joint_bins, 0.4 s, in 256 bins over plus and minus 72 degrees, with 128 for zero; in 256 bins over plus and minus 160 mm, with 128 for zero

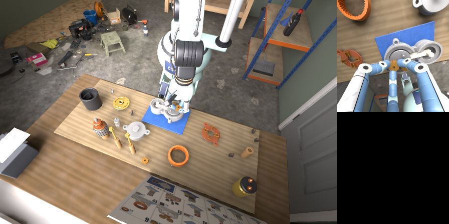R joints -17 18 116 -5 37 156, 391 126 908, 0 -1 -100, -70 -71 0, 18, tips 0 -15 146, 16 10 147, -14 9 146. Torso joints 251. Base. Camera 782 206 1438, -54 -17 -82, -36 93 4

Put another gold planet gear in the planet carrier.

128 130 128 128 126 128 5 128 128 128 128 128 128 128 128 128 128 128 128 128
